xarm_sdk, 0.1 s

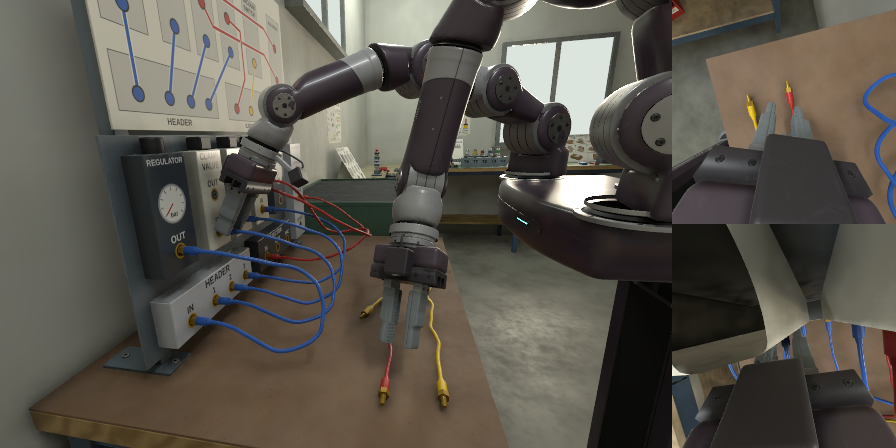R 643 143 189, 43 18 -88, 0 -98 -20, 25. L 345 245 66, 12 49 -87, 92 -39 -10, 25. Base. Camera 335 647 330, 22 -94 -25, -98 -21 -4
right.set_servo_cartesian([642.6, 142.9, 189.0, -167.5, -25.2, -5.2])
right.set_gripper_position(223)
left.set_servo_cartesian([344.8, 245.5, 66.1, -173.7, -29.4, 63.8])
left.set_gripper_position(223)
base.move(0.0, 0.0, 0.0)

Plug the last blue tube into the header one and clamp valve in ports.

right.set_servo_cartesian([638.4, 141.6, 193.5, -167.5, -25.0, -5.3])
right.set_gripper_position(244)
left.set_servo_cartesian([345.2, 246.9, 65.8, -174.3, -29.4, 65.4])
base.move(-0.1, 0.0, 0.0)
